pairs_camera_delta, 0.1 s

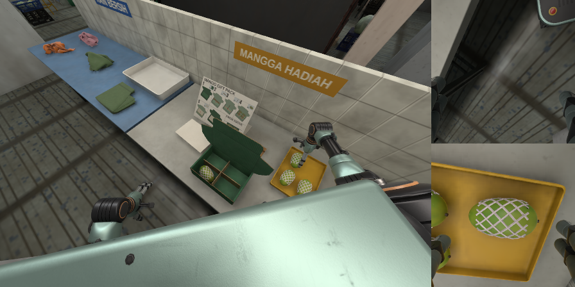R 508 71 848, 13 58 81, 44 -76 47, 122, tips 0 -70 145, 12 69 146, -12 69 147. L -320 258 648, -6 26 96, -10 96 -27, 126, tips 0 75 145, 12 -74 147, -12 -74 147. Base. Head -12 58. Camera 853, 0 -53 -85

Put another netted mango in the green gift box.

R: position x=+0 y=+1 z=+1 grip=+1 thumb thumb_x=+0 thumb_y=+0 thumb_z=+0 index index_x=+0 index_y=+0 index_z=+0 middle middle_x=+0 middle_y=+0 middle_z=+0 | L: position x=+0 y=+0 z=+0 rotation rx=+0.1 ry=+0.0 rz=+0.0 middle middle_x=+0 middle_y=+0 middle_z=+0 | base forward=+0 left=+0 turn_left=+0.0
